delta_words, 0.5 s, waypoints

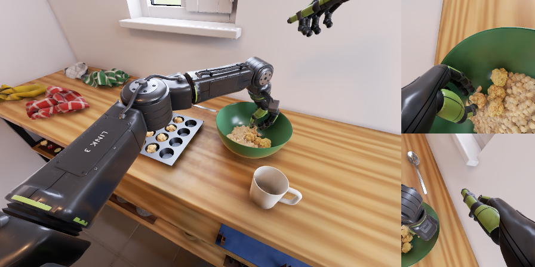R 287 103 459, 0 100 -1, -25 1 97, 0, tips 64 96 80, 23 81 105, 5 84 111, -13 78 105, -32 69 91. L 207 384 468, -23 96 14, -96 -20 -21, 23, tips 15 -28 125, 24 -65 125, 7 -66 125, -10 -40 66, -21 -39 59. Base. Head 15 42. Camera 437, 0 67 74, 100 0 0

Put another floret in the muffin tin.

R right 0 tipaway 0t500499499i500500500m500500500r500500500l500500500 L left 3 down 13 away 2 tipaway 0 close 16t500491500i500509500m500508500r500500500l500500500 B500500500 E499500
